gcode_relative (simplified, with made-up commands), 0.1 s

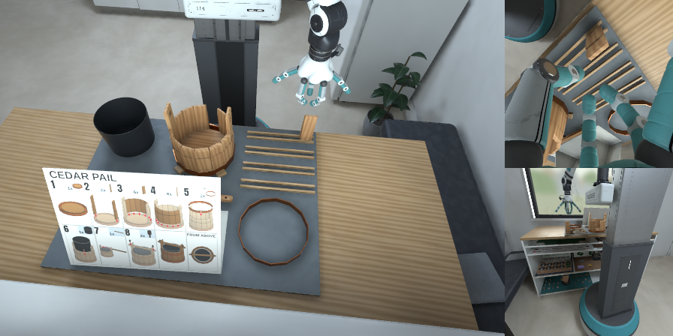R 455 311 1054, -1 -1 -100, 99 -15 0, 28, tips 0 -22 146, 112 -36 129, 13 18 147, -13 18 146, -112 -36 129. Base. Camera 1164 150 1704, -56 -1 -83, -3 100 2

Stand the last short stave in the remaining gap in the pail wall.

G91 G1 X0.1 Y5.4 Z-14.6 A0.0 B0.0 C1.8 S28.8
